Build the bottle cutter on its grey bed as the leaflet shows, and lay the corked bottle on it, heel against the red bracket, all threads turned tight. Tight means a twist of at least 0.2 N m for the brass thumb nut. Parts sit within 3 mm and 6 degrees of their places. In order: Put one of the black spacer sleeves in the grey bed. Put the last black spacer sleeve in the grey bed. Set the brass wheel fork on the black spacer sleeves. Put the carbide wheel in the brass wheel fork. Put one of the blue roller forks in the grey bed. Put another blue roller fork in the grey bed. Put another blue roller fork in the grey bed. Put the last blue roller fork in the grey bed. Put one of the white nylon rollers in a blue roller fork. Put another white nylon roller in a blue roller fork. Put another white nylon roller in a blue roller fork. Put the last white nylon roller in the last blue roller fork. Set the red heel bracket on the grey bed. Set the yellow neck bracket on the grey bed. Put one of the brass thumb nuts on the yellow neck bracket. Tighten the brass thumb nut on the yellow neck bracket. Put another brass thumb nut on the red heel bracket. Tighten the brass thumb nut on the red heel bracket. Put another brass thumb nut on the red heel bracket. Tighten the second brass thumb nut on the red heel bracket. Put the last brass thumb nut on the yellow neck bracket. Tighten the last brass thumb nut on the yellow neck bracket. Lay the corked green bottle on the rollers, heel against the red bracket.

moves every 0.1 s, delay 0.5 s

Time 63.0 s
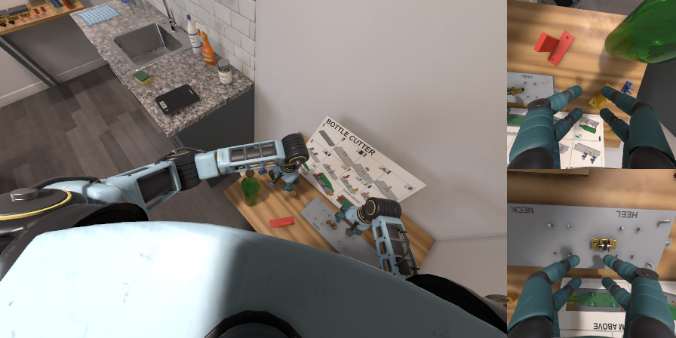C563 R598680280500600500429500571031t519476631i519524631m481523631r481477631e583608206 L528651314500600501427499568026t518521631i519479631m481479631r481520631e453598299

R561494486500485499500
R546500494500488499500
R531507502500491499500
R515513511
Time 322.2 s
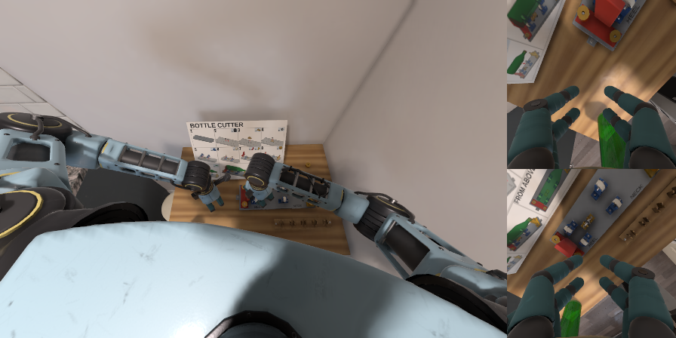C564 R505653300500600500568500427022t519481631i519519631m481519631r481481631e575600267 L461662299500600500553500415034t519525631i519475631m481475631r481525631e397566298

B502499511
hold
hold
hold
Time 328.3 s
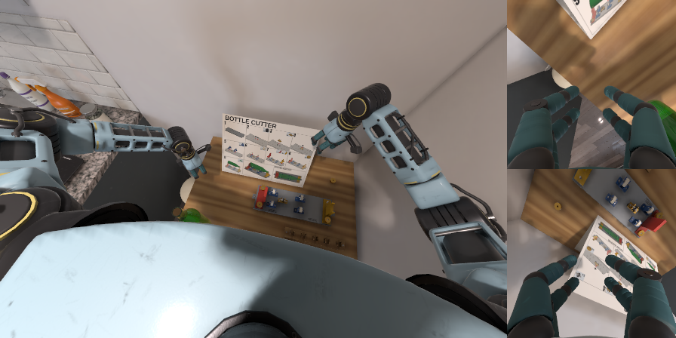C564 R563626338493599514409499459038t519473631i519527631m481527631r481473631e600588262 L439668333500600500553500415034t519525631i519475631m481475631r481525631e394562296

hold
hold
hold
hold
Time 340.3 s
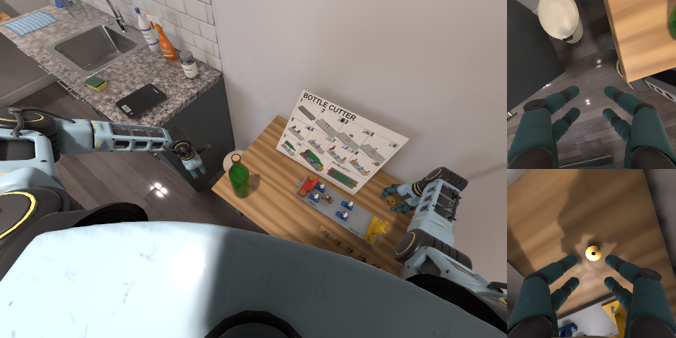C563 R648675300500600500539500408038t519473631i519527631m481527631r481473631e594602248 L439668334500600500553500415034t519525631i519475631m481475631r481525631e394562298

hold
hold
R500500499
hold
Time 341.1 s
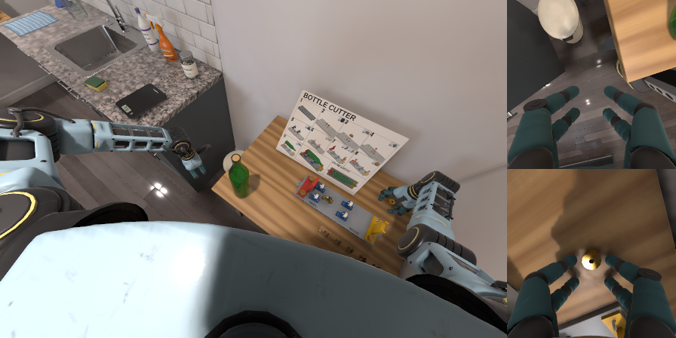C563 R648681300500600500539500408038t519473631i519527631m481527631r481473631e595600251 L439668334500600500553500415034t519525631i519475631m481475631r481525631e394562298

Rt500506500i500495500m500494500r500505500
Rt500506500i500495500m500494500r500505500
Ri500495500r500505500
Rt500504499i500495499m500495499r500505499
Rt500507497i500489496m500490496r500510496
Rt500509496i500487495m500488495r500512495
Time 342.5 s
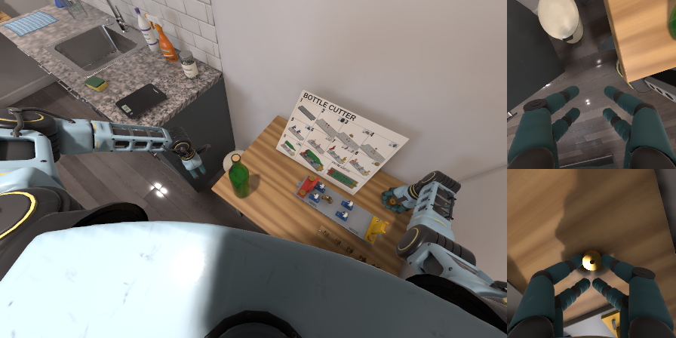C563 R648680300500600500539500408021t519482631i519520631m481509628r481490628e595601250 L439668334500600500553500415034t519525631i519475631m481475631r481525631e394562298

R500485499t500507498i500489497m500495498r500505499e503500496
R500492499t500509497i500487495m500493497r500507497e503499497
R500497499500500500500i500488496r500505498
Rt500508498m500497499r500503499
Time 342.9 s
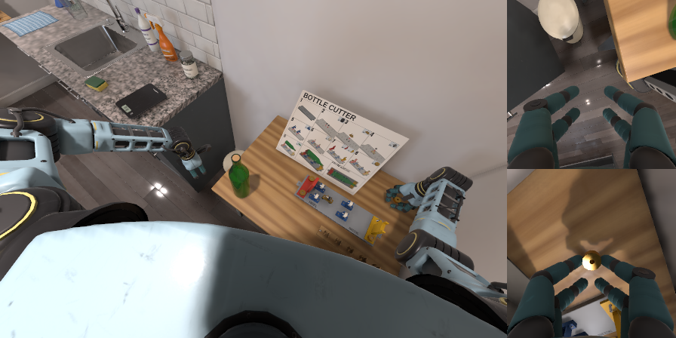C563 R649672300500600500539500408022t519482631i519520631m481513629r481487629e594602248 L439668334500600500553500415034t519525631i519475631m481475631r481525631e394562298

Rt500507498i500489497m500500501r500500501
Ri500490497m500501501r500499501
R499497499t500505499i500492498m500503502r500497502
R499491499t500504499i500493498m500504501r500496501
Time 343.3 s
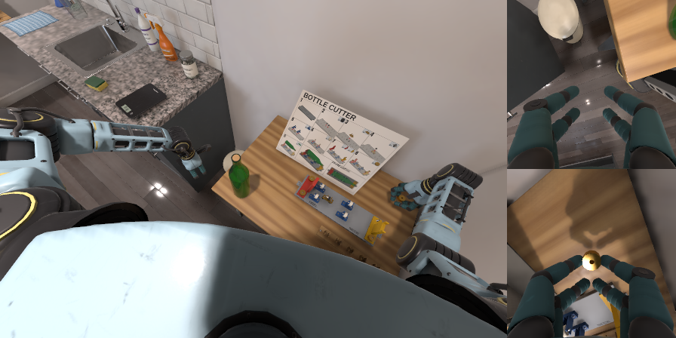C563 R649667300500600500539500408020t519482631i519519630m481508627r481491627e595603246 L439668334500600500553500415034t519525631i519475631m481475631r481525631e394562298

R500482499i500495499m500505502r500495502
R500473499t500503499i500496499m500505501r500495501
R500466499m500504501r500496501
R499466499t500502500i500496499
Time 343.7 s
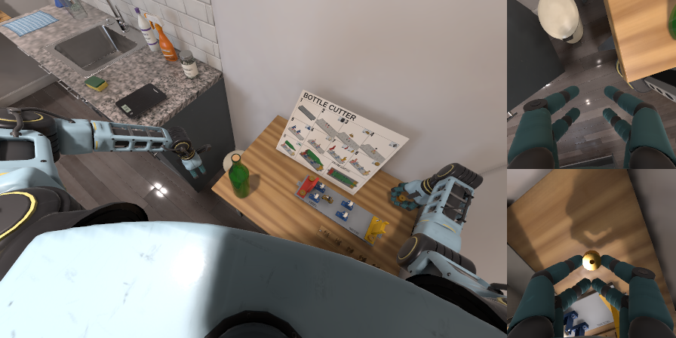C563 R649667300500600500539500408021t519482631i519519631m481508628r481491628e595603246 L439668334500600500553500415034t519525631i519475631m481475631r481525631e394562298

R499470499t500504499i500494498m500499500r500501500
R499480499t500505498i500491497m500497499r500503499
R500489499
Rt500505499i500492498
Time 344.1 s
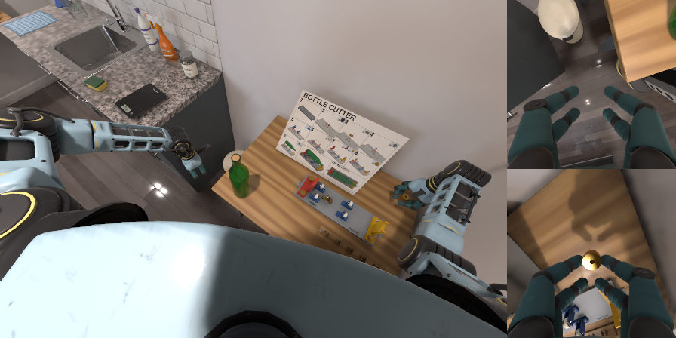C563 R649662300500600500539500408022t519482631i519520631m481513629r481486630e595603245 L439668334500600500553500415034t519525631i519475631m481475631r481525631e394562298

hold
Ri500491498m500498500r500502500
Ri500492498m500499500r500501500
Rt500503499i500494498m500502501r500498501 B500504500
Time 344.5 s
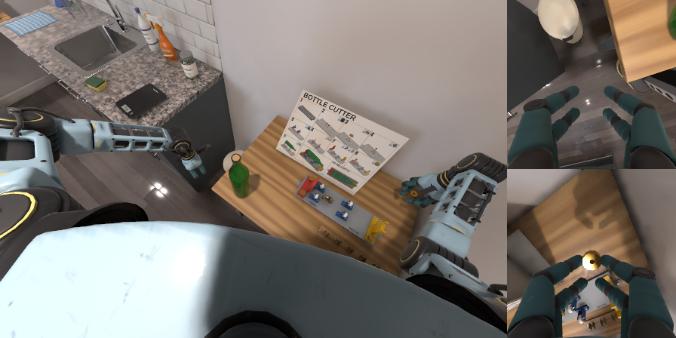C563 R648653300500600500539500408021t519482631i519520631m481512629r481487629e595603244 L439668334500600500553500415034t519525631i519475631m481475631r481525631e394562298

Ri500496498m500504501r500496501 B500516500
Rt500502499i500497499r500496501 B499531499
Rm500503501r500496501 B498542499
Rr500498501 B498544499
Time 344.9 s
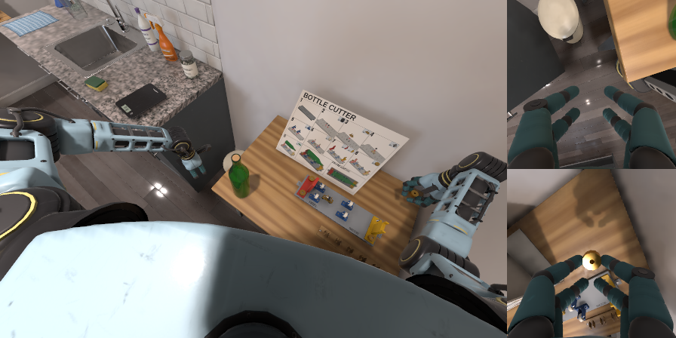C563 R649652300500600500539500408021t519482631i519519631m481511629r481488629e596602244 L439668334500600500553500415034t519525631i519475631m481475631r481525631e394562298

Rt500504499i500493498m500498500r500502500 B499538500
Rt500505499i500491498m500496499r500505499 B500525500
hold
Ri500493498m500499499r500502499
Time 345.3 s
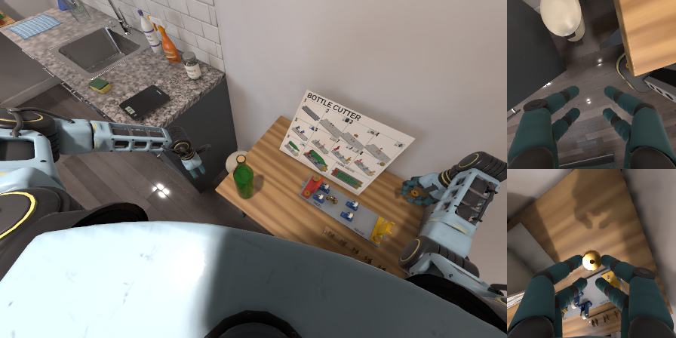C563 R647653300499600500539501408022t519482631i519520631m481514630r481485630e595603245 L437667334499600501553501415034t519525631i519475631m481475631r481525631e393562297

Rt500504499i500495498m500502500r500498500
Rt500503499i500496499m500503501r500497501
Rt500502499i500496499m500503501r500496501
Ri500497499m500503501
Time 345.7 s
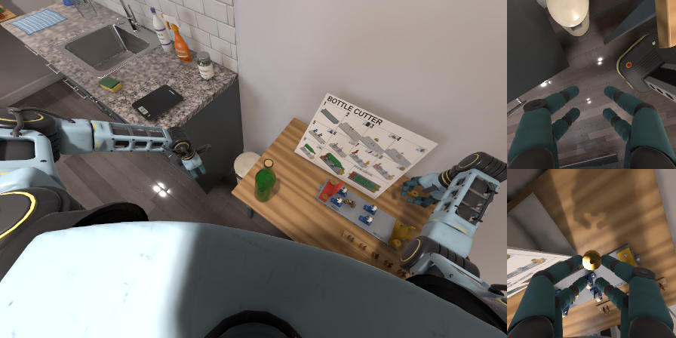C564 R650651300501600500539500408021t519482631i519519631m481512630r481487630e600602244 L441668334501600500553500415034t519525631i519475631m481475631r481525631e398562297

hold
Rt500503500i500495499m500499500r500501500
Rt500505499i500492498m500496499r500504499
R501500498i500491498
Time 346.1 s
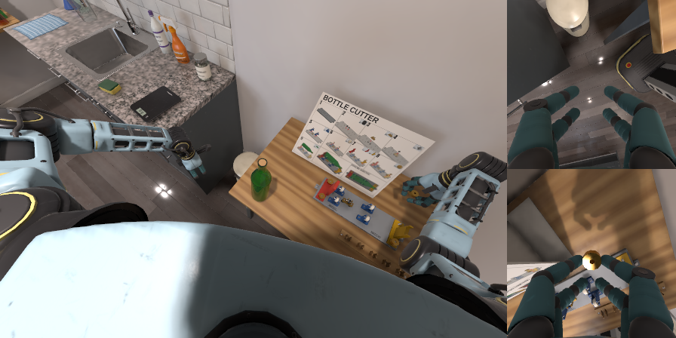C563 R648653300499600500539501408022t519482631i519520631m481513630r481486630e594602245 L438667334499600501553501415034t519525631i519475631m481475631r481525631e392562298

Ri500493498m500498499r500501499
Rt500503499i500495498m500501500r500499500
Ri500496499m500503501r500497501
Rt500502499i500497499r500497501
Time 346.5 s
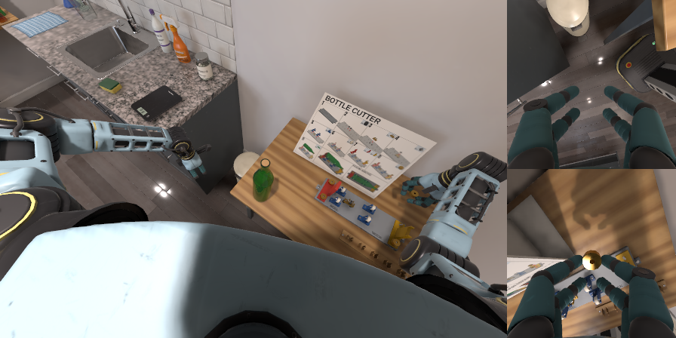C563 R649652300500600500539500408022t519482631i519520631m481514630r481485630e596602244 L439668334500600500553500415034t519525631i519475631m481475631r481525631e394562297

R500497499500499500500m500503501r500497501
R500495498500498500500
R500493496500492500500i500496499m500501500r500499500
R500492494500486500500t500504499i500494498m500498499r500502499
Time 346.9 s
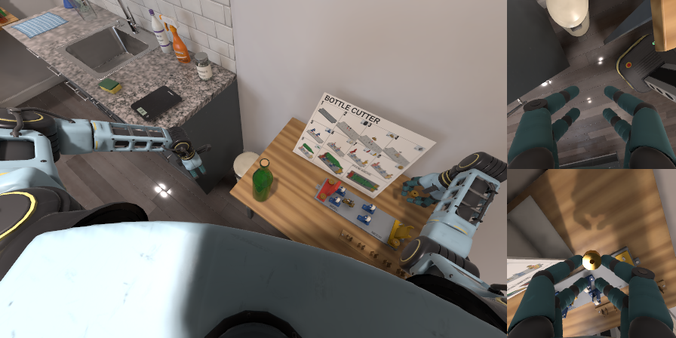C563 R649652300500600500539500408022t519482631i519520631m481512629r481487629e596603244 L439668334500600500553500415034t519525631i519475631m481475631r481525631e394562298

R501494490500475500500i500493498m500497499r500503499
R503497487500466500500t500505499i500492498m500496499r500504499
R504501486501458500500
R505504485501453500500t500504499i500494498m500499500r500501500
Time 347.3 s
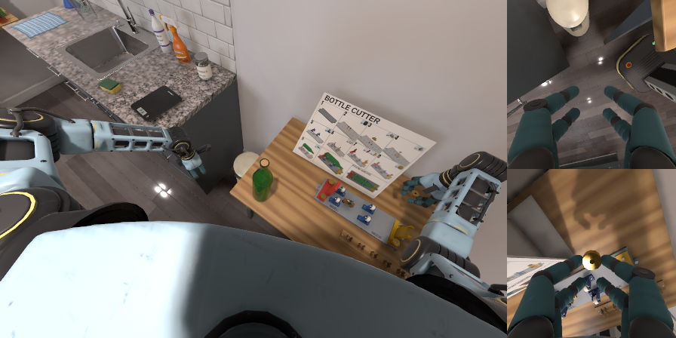C563 R648651300500600500540500409022t519482631i519520631m481515630r481484630e596602244 L439668334500600500553500415034t519525631i519475631m481475631r481525631e394562298

R505506485500450500500t500503499i500495498m500502500r500498500
R506506486500450500500t500502499i500496499m500503501r500497501
R507506487500450500500i500497499m500503501r500497501
R507507487500451501500
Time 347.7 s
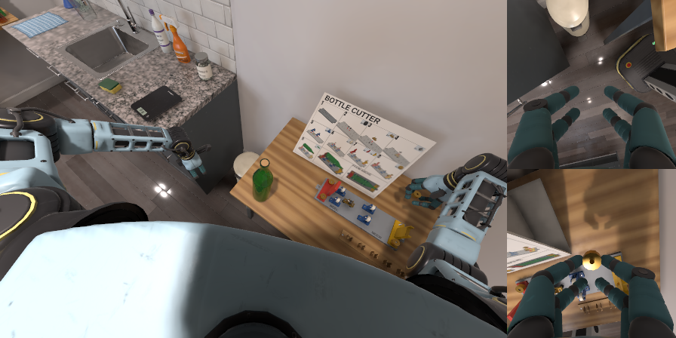C563 R649650297500600500565500424021t519482631i519520631m481512629r481487630e597602241 L439668334500600500553500415034t519525631i519475631m481475631r481525631e394562298

R507507489500451500500t500503499i500495499m500499500r500501500
R507507490500450500500t500504499i500493498m500498499r500502499
R506506491501449500500r500503499
R506506492501449500500r500502499
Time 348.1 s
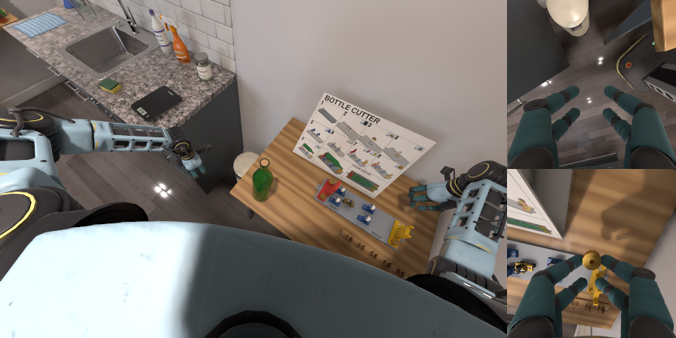C563 R651652293500600500595500469022t519482631i519520631m481513630r481485630e601601235 L439668334500600500553500415034t519525631i519475631m481475631r481525631e394562298

R505506493501449500500r500501500
R505506494500450500500
R504506495500450500500r500499500
R503506496500451500500i500494498
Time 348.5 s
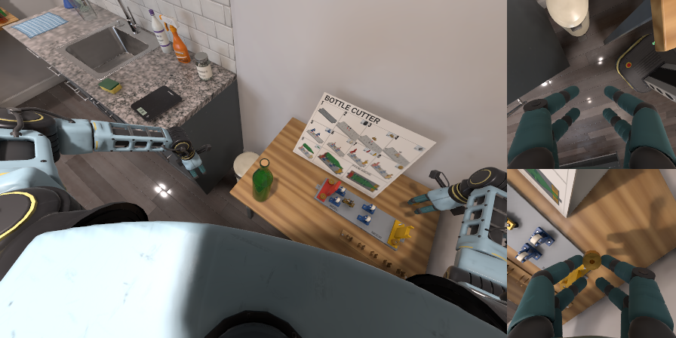C563 R653655289500600500597500524022t519482631i519520631m481513630r481486630e605598230 L439668334500600500553500415034t519525631i519475631m481475631r481525631e394562298

R503506497500451500500t500503499m500501500
R501506497500450500500
R500506497500449500500t500504499m500499500r500501500
R499506497500449500500t500505499i500492498m500498500r500502500
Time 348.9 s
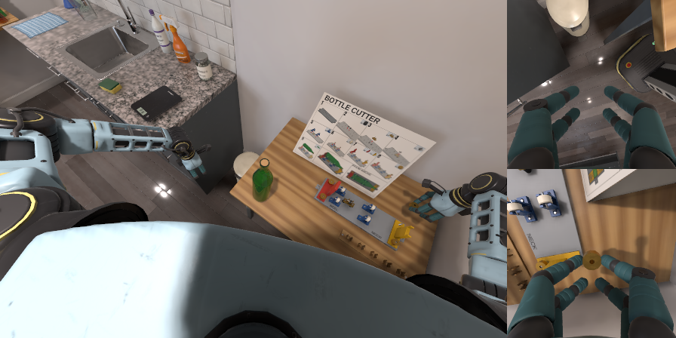C563 R655657288500600500568500573021t519482631i519520631m481513629r481487630e608595227 L439668334500600500553500415034t519525631i519475631m481475631r481525631e394562298

R498506497500449500500t500506499m500497500
R497506497501450500500t500505499m500499500
R495506497500450500500t500504499i500494498m500501500r500499500
R494506496500451501500t500503499i500495499m500503501r500497501
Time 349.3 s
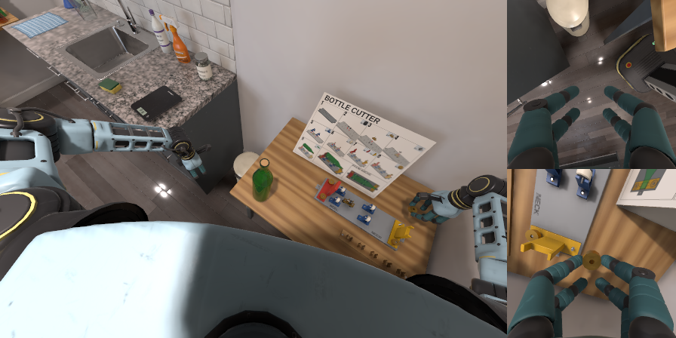C563 R656659287500600500519500598021t519482631i519519631m481513629r481486629e611592226 L439668334500600500553500415034t519525631i519475631m481475631r481525631e394562298

R493506496500451500500t500502499i500496499m500503501
R493506495501450500500i500497499m500503501r500497501
R492506494501450500500
R491506493500449500500i500497499m500502500r500498500
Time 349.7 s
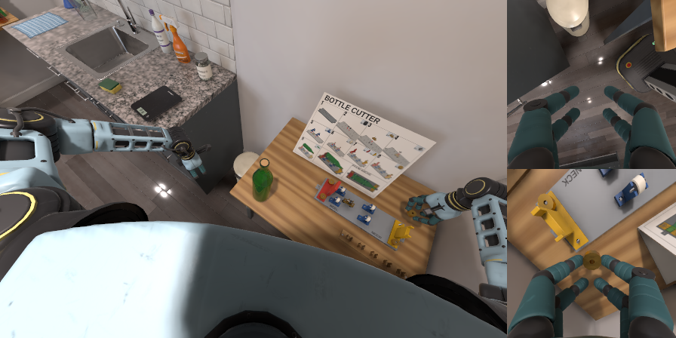C563 R656662286500600500463500593021t519482631i519520631m481511629r481488629e613590225 L439668334500600500553500415034t519525631i519475631m481475631r481525631e394562298

R491508493500452500500r500499500
R491510493500456500500i500495499m500499500r500501500
R493512493500465500500t500504499i500492498m500497499r500503499
R494514494500474500500m500496499r500504499
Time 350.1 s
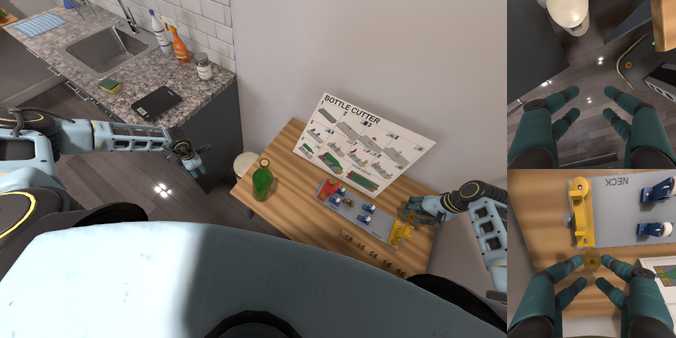C563 R654664285500600500419500559022t519482631i519520631m481514630r481485630e614588223 L439668334500600500553500415034t519525631i519475631m481475631r481525631e394562298

R497513496500484500500
R498511497i500494498m500499500r500501500
Rt500503499i500495498m500502500r500498500
R499503499i500496499m500503501r500497501
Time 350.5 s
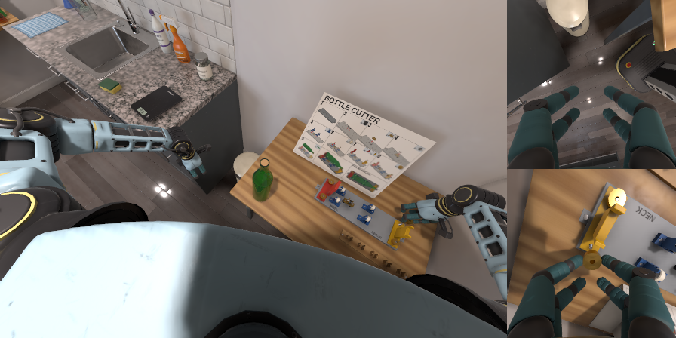C563 R651667283500600500401500510022t519482631i519520631m481515630r481484630e615586220 L439668334500600500553500415034t519525631i519475631m481475631r481525631e394562298

Rt500502500i500497499m500503501r500497501
Ri500496499m500501500r500499500
Rt500503499i500495499
Rt500503499i500496499
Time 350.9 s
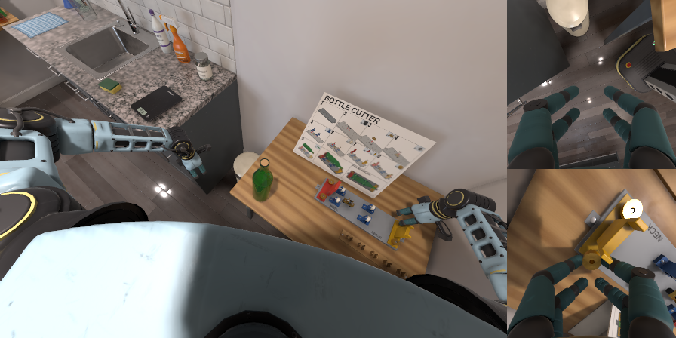C563 R650671282500600500400500492021t519482631i519520631m481512629r481487630e614587220 L439668334500600500553500415034t519525631i519475631m481475631r481525631e394562298

Rm500501500r500499500
hold
Ri500495498m500499500r500501500
R499499499t500503499i500494498
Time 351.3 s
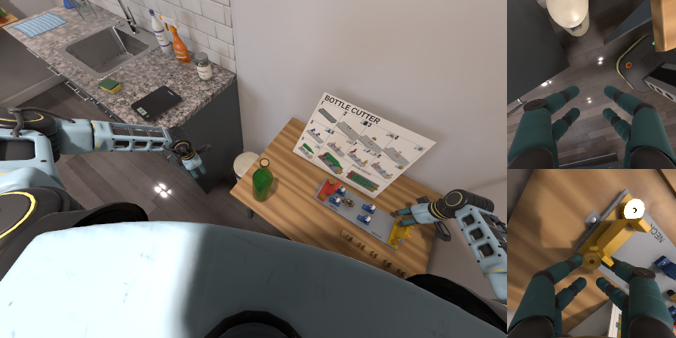C563 R650672282500600500400500491022t519482632i519520631m481514630r481485630e614587221 L439668334500600500553500415034t519525631i519475631m481475631r481525631e394562298

Rt500504499m500498500r500502500
hold
Rt500503499i500495499
R500500499i500496499m500501500r500499500
R501500499t500502499m500502500r500498500
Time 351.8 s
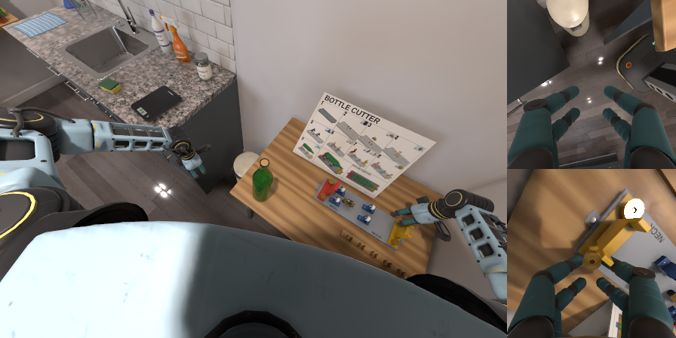C563 R650672282500600500400500491022t519482631i519520631m481514630r481485630e614587221 L439668334500600500553500415034t519525631i519475631m481475631r481525631e394562298

R501501499i500497500m500503501r500497501
R500502499i500496499m500501500r500499500
R500504499t500504499i500493498m500498499r500502499
R499506499t500505499i500492498m500496499r500504499
R499507499i500491497m500496499r500504499
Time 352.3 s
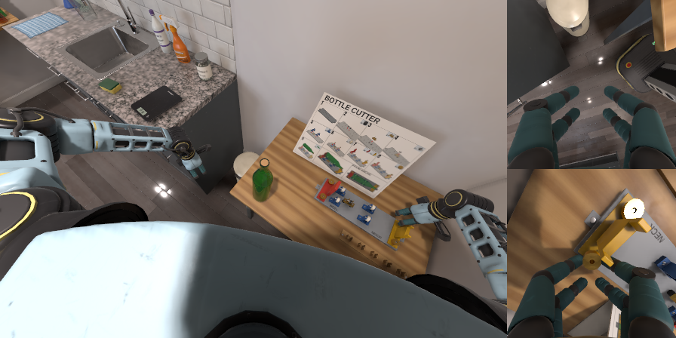C563 R650672282500600500400500491022t519482631i519520631m481513630r481486630e614587221 L439668334500600500553500415034t519525631i519475631m481475631r481525631e394562298

R499507499i500492498
R499506499t500504499i500494498m500501500r500499500
R500504499t500503499i500495499m500502501r500498501
Rt500502499i500496499m500503501r500497501
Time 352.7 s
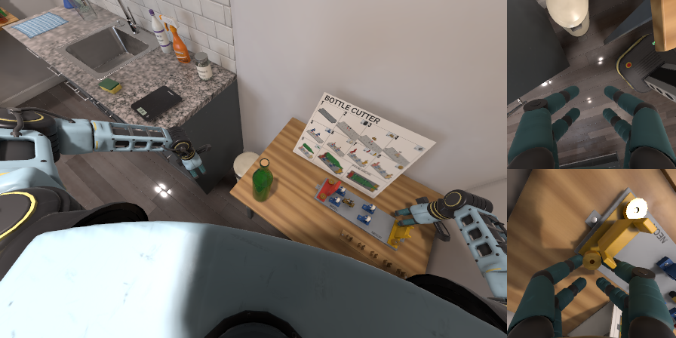C563 R650673282500600500400500491022t519482631i519520631m481514630r481485630e614588221 L439668334500600500553500415034t519525631i519475631m481475631r481525631e394562298

Ri500497499m500503501r500497501
Rm500503501r500497501
Ri500496499m500501500r500499500
Rt500504499i500494498m500498499r500502499
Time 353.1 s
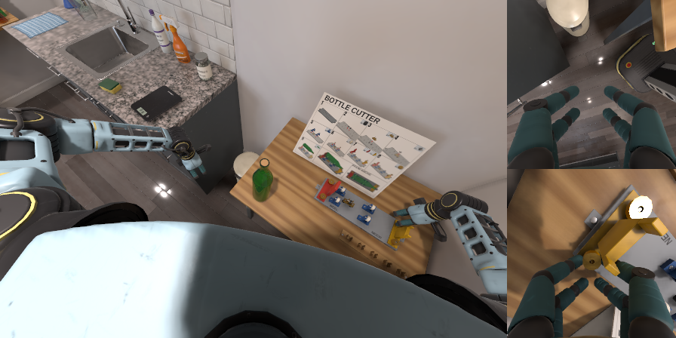C563 R650676282500600500400500492021t519482631i519520631m481512629r481487629e613589222 L439668334500600500553500415034t519525631i519475631m481475631r481525631e394562298

Ri500493498m500497499r500503499
Rt500505499i500492498m500497499r500503499
hold
Rt500504499i500493498
Rt500503500i500495499m500502501r500498501
R500500499500509500500t500502500i500496499m500503501r500497501
R501500498500520500500i500497499
R504500498500535500500t500502499m500503501r500497501
R506500497500545500500i500498500
R506500497500547500500
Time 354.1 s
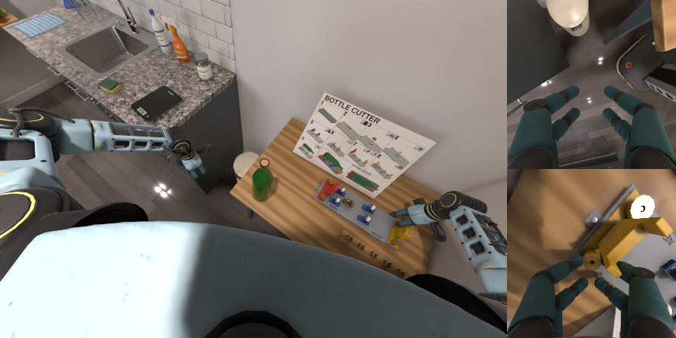C563 R651676282500600500400500492021t519482631i519520631m481512629r481487629e613589223 L439668334500600500553500415034t519525631i519475631m481475631r481525631e394562298

R505500496500543500500
R503500497500531500500
hold
hold
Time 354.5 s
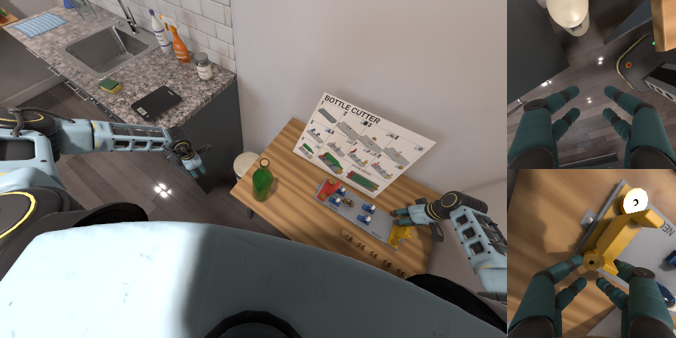C563 R651676282500600500400500509022t518481632i519520631m481515630r481485630e613590223 L439668334500600500553500415034t519525631i519475631m481475631r481525631e394562298

R499499499
hold
Ri500497499
Rt500501500i500498500
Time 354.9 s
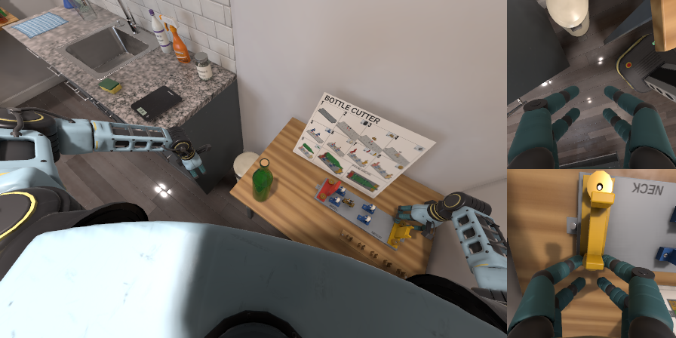C563 R653676281500600500416500555022t518482631i519520631m481516631r481483631e611591224 L439668334500600500553500415034t519525631i519475631m481475631r481525631e394562298

Rt500501500i500499500
Rt500498500i500502500m500502500r500498500
Rt500496500i500504500m500504500r500496500
Rt500496500i500505500m500505500r500495500
Ri500502500m500505500r500496500
Rr500497500
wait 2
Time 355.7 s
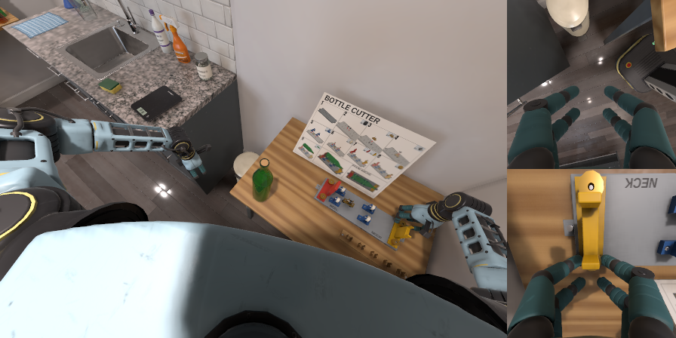C563 R653676281500600500420500559024t518481632i519520632m481516631r481483631e611592224 L439668334500600500553500415034t519525631i519475631m481475631r481525631e394562298

Rm500501500
hold
hold
R499499490
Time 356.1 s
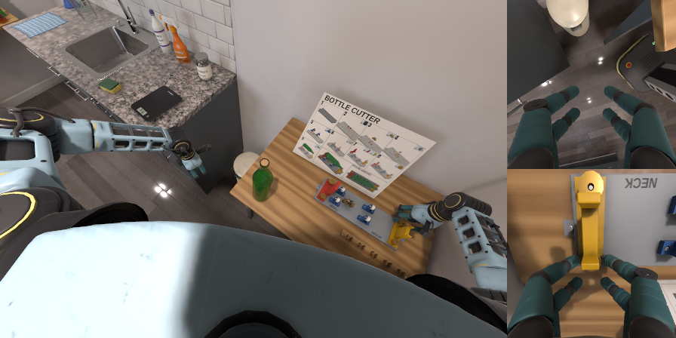C563 R653676281500600500420500559031t518477632i519524632m481522631r481478631e611592224 L439668334500600500553500415034t519525631i519475631m481475631r481525631e394562298

R500500483500501499500t500500499
R506500486
R512500497
R516499510i500498499
R514499520
R502500524i500490498
R489500522i500488497
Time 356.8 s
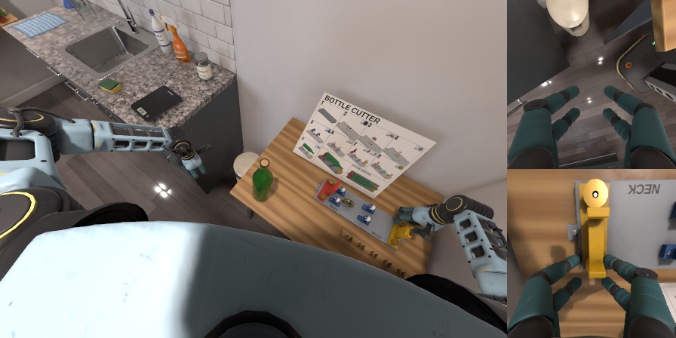C563 R653676278500600500420500560031t518477631i519524632m481523631r481477631e611591221 L439668334500600500553500415034t519525631i519475631m481475631r481525631e394562298

R479500509i500494499
R476498495i500499500
R480498484i500502501
R486499478
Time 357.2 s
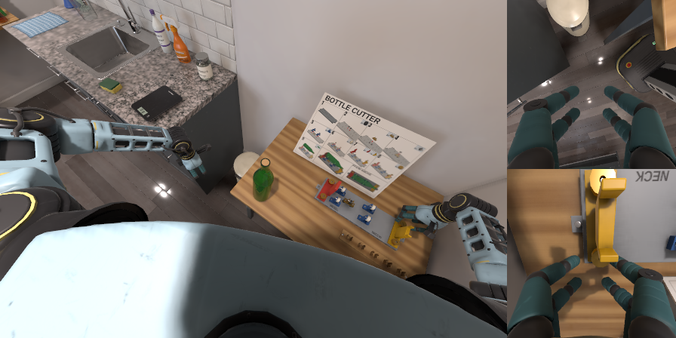C563 R658676281500600500420500560036t518477631i519529632m481523631r481477631e612591226 L439668334500600500553500415034t519525631i519475631m481475631r481525631e395562298

R497500477500500501500t501506499
R509499480t501507499
R518499490t500503500
R522499501t500500501
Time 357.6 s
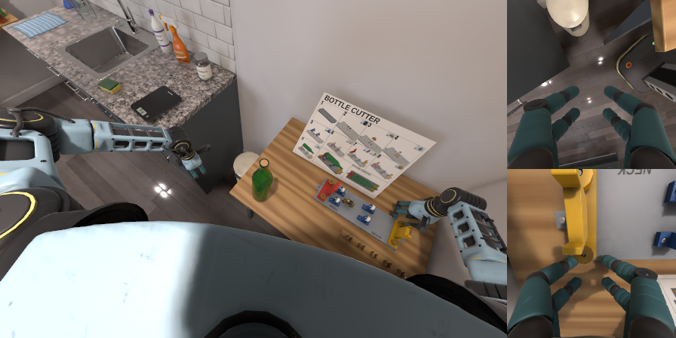C563 R652676284501600500420501560032t518473631i519521630m481523631r481477631e611592226 L439667334500600500553500415034t519525631i519475631m481475631r481525631e393562297

R520500512t500499500
R515499520t500499500
R502500523i500491499
R489500521i500489498
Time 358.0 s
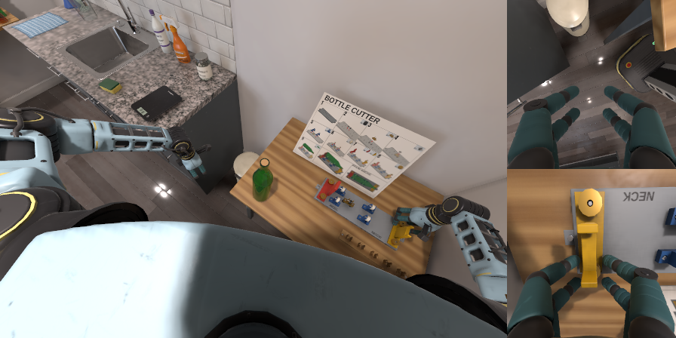C563 R652676278501600500420500560029t519478631i519523631m481523631r481477631e612591220 L439668334500600500553500415034t519525631i519475631m481475631r481525631e394562298

R479499509i500494499
R476499495i500499500
R480498484
R486499478
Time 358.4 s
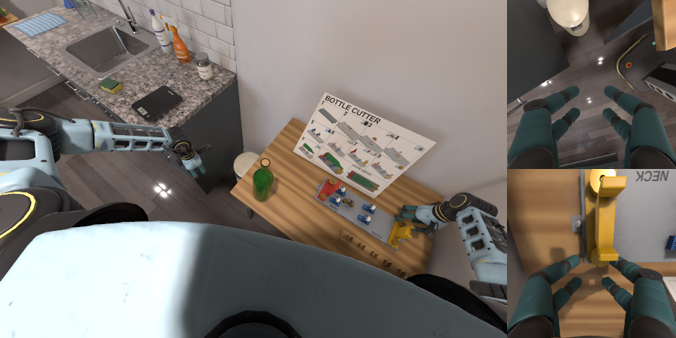C563 R658676281500600500420500560036t519477631i519529632m481523631r481477631e612591227 L439668334500600500553500415034t519525631i519475631m481475631r481525631e394562298

R497499477t501506499i500501500
R509499480t501507499
R518499490t500502500
R522500500
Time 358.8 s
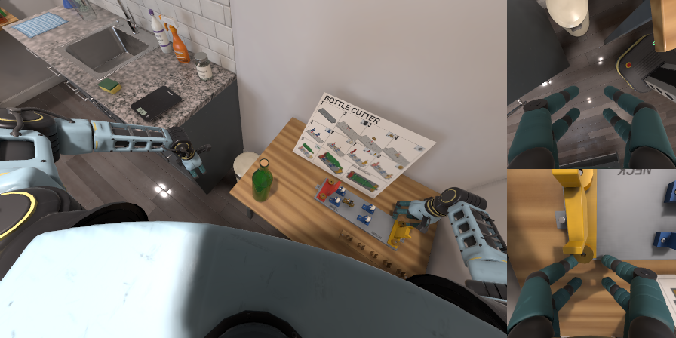C563 R652676284501600500420501560033t518473632i519522631m481523631r481477631e611592226 L439668334500600500553500415034t519525631i519475631m481475631r481525631e393562297

R520500512t500499500
R515499520
R502500523i500491499
R489500521i500489498
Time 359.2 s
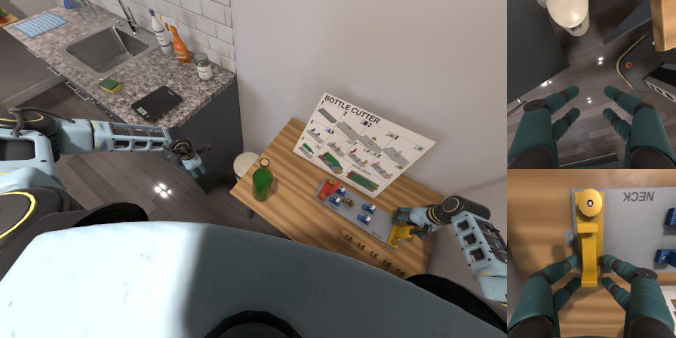C563 R652676278501600500420500560029t519478631i519523631m481523631r481477631e612591220 L439668334500600501553500415034t519525631i519475631m481475631r481525631e394562298

R479500509i500494499
R476499496i500499500
R480498484
R486499478
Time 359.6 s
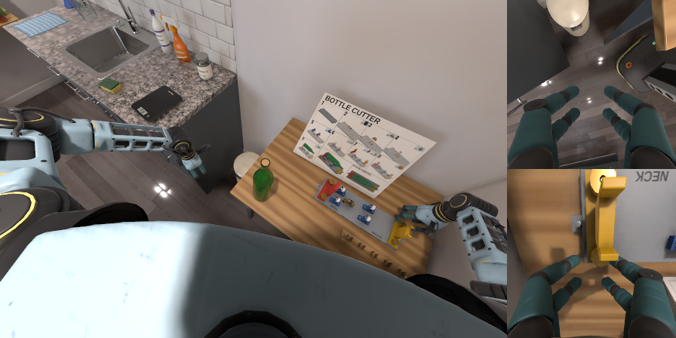C563 R658676281500600500420500560036t519477631i519529632m481523631r481477631e612591226 L439668334500600500553500415034t519525631i519475631m481475631r481525631e394562298

R497499476t500506499i500501500
R509499480t500506499
R518499490t500502500
R522500501
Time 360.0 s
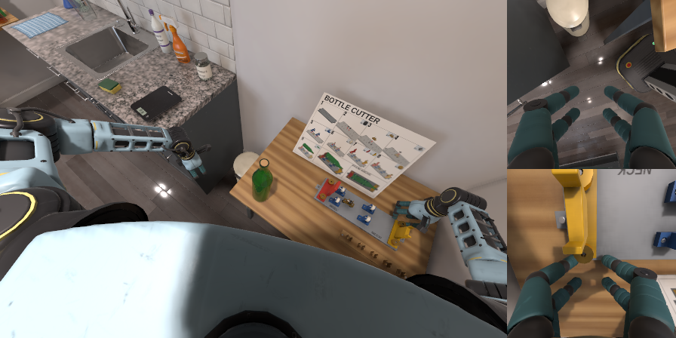C563 R652676284501600500420501560033t518473632i519522631m481523631r481477631e611592227 L439667334500600500553501415034t519525631i519475631m481475631r481525631e393562297

R520500512t500499500
R515499520
R502500523i500491499
R489500521i500489498
